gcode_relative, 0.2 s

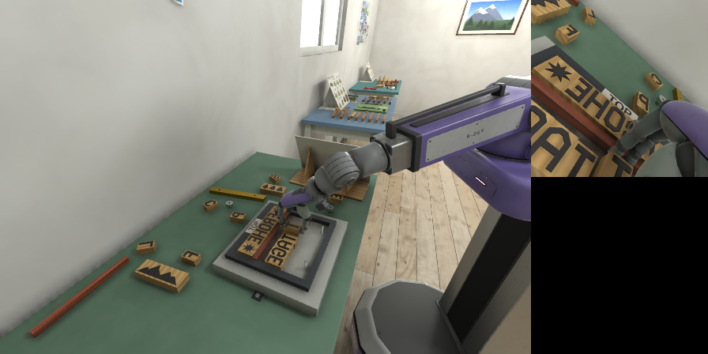R 621 170 68, 0 -1 -100, 95 -32 0, 40, tips 15 16 122, 23 71 123, 6 71 123, -8 29 64, -17 31 56. Base. Camera 608 738 536, 13 -87 -48, -99 -15 -1

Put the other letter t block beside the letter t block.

G91 G1 X-0.5 Y0.2 Z-12.0 A0.2 B0.0 C-0.2 S25.4
